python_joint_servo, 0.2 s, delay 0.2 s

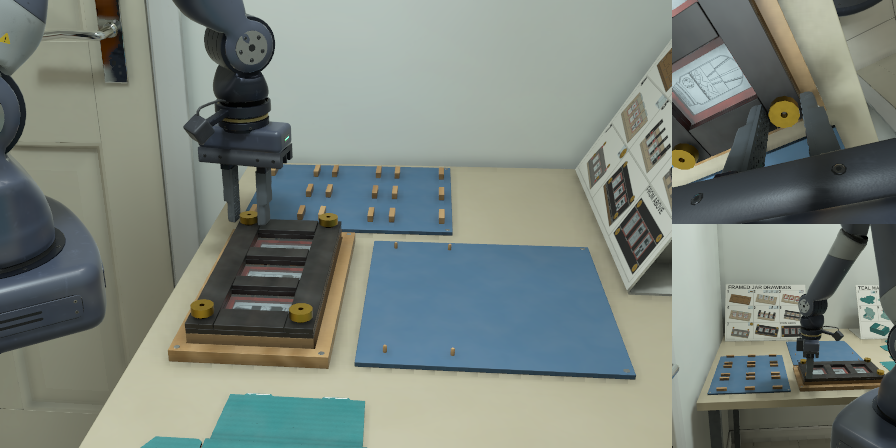R joints 1 31 116 0 33 135, 379 -5 47, -1 0 -100, -69 73 0, 30. Torso joints 492. Base. Camera -37 -962 480, 45 80 -40, 86 -50 -2
arm.servo_j([0.019, 0.540, 2.026, 0.004, 0.580, 2.360])
arm.gripper.move(0.030)
torso.move(0.492)
base.move(0.000, 0.000, 0.000)

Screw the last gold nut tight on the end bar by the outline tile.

arm.servo_j([0.015, 0.540, 2.026, -0.002, 0.580, 1.922])
arm.gripper.move(0.038)
